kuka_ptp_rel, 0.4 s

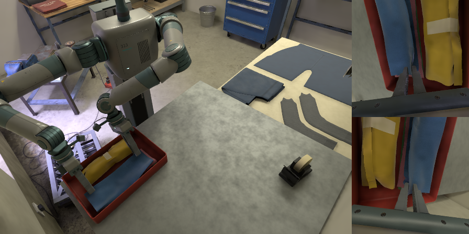R joints 102 82 -109 114 -103 56 -66, 583 -490 52, 46 9 -88, 87 18 47, 13. L joints 100 -23 -106 82 -103 85 29, 534 -257 52, 46 10 -88, -86 -18 -47, 12. Torso joints 658. Base. Camera 1130 -391 887, -58 35 -73, 56 83 -5

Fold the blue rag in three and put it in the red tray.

R: PTP_REL {A1 0.42, A2 -0.11, A3 0.35, A4 -0.04, A5 0.85, A6 1.35, A7 -0.35}
R: GRIP(17.4)
L: PTP_REL {A1 -0.16, A2 0.39, A3 0.87, A4 -0.06, A5 0.56, A6 0.27, A7 -0.75}
L: GRIP(19.8)
